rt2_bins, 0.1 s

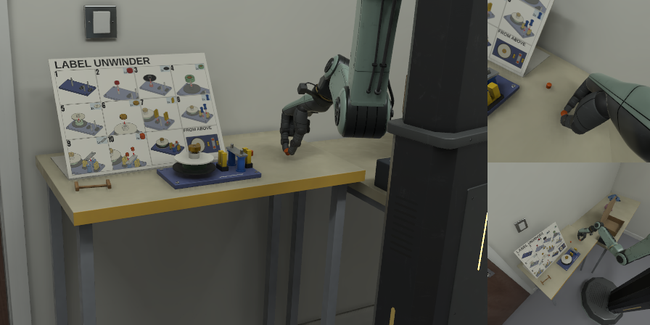R 542 -223 886, 4 19 -98, 98 -18 0, 1, tips 20 42 148, 21 69 150, 8 54 76, -14 51 68. Base. Camera -688 893 1372, 75 -59 -31, -61 -79 4

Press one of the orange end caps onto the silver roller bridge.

0 128 127 127 144 125 128 255 128 128 128 128 128 128 128 128 128 128 128 128 128 128 128
